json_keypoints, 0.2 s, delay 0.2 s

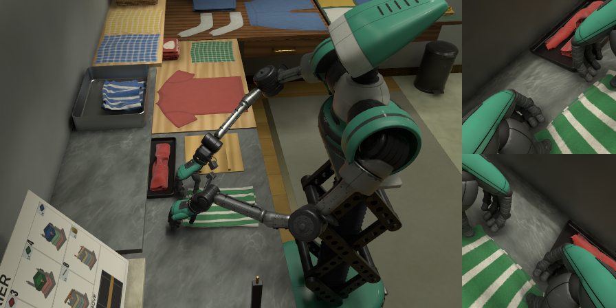R 567 -114 25, -2 12 -99, 98 17 0, 26, tips 15 26 124, 21 66 125, 4 67 125, -12 67 122, -27 69 109. L 581 26 26, -3 -12 -99, -96 29 0, 27, tips 15 -26 125, 21 -67 125, 4 -68 125, -13 -68 121, -28 -70 109. Base. Camera 489 1017 1210, -6 -75 -66, -100 8 0
{"right": {"points": [569.3, -127.8, 143.9, 544.8, -117.6, 24.6, 590.1, -109.6, 24.8], "thumb": [15.1, 25.6, 124.5], "index": [20.9, 66.2, 125.2], "middle": [4.0, 66.9, 125.2], "ring": [-12.5, 66.8, 121.7], "little": [-27.3, 68.7, 109.5]}, "left": {"points": [585.1, 40.3, 145.2, 559.0, 32.8, 26.0, 603.7, 19.1, 26.2], "thumb": [15.0, -25.9, 124.5], "index": [20.9, -67.4, 125.5], "middle": [3.9, -67.9, 125.0], "ring": [-12.6, -67.8, 121.4], "little": [-27.7, -70.3, 109.3]}, "base": [0.0, 0.0, 0.000]}

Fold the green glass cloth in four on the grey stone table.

{"right": {"points": [569.9, -117.3, 156.0, 538.6, -120.3, 36.4, 595.9, -103.7, 35.8], "thumb": [15.0, 19.4, 124.5], "index": [20.9, 73.8, 125.4], "middle": [4.0, 74.1, 125.3], "ring": [-12.6, 74.4, 121.7], "little": [-27.3, 76.4, 109.5]}, "left": {"points": [584.1, 30.2, 157.9, 553.3, 36.3, 38.3, 607.9, 12.9, 37.8], "thumb": [15.0, -19.6, 124.5], "index": [20.9, -73.8, 125.5], "middle": [3.9, -74.1, 124.9], "ring": [-12.6, -75.2, 121.4], "little": [-27.7, -76.6, 109.3]}}
